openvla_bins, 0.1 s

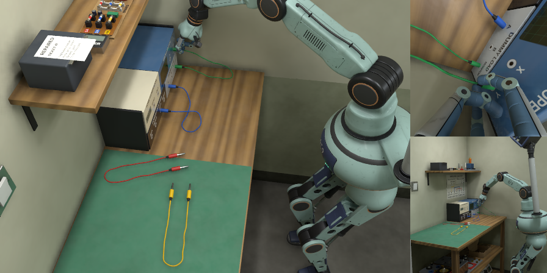R -91 -346 1752, -33 58 75, -93 -34 -15, 15, tips 0 28 100, 9 1 141, -10 1 141. Base. Camera 1211, -2 -66 -75

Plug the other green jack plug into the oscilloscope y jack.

128 128 128 128 128 128 52 128 128 128 129 128 127 127 128 127 128 128 128
